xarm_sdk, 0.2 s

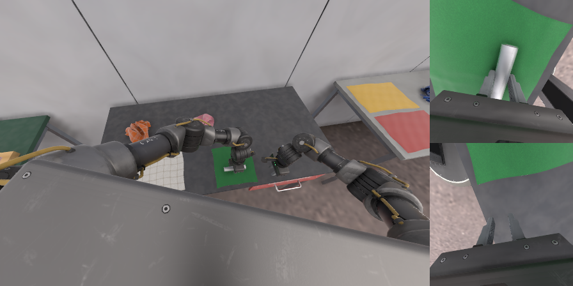R 441 -243 857, 0 0 -100, 94 35 0, 30. L 426 -40 824, 0 1 -100, -93 -36 0, 29. Base. Head 12 60. Camera 116 13 1623, 49 10 -87, 21 -98 0
right.set_servo_cartesian([441.4, -242.9, 857.2, -180.0, -0.2, 110.2])
right.set_gripper_position(232)
left.set_servo_cartesian([426.1, -39.9, 823.7, -179.9, 0.5, -69.1])
left.set_gripper_position(227)
base.move(0.0, 0.0, 0.0)
head.move(12.0, 60.0)

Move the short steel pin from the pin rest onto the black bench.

right.set_servo_cartesian([441.0, -242.9, 857.5, -180.0, -0.2, 110.2])
left.set_servo_cartesian([425.8, -40.1, 822.9, -179.9, 0.4, -69.1])
left.set_gripper_position(7)
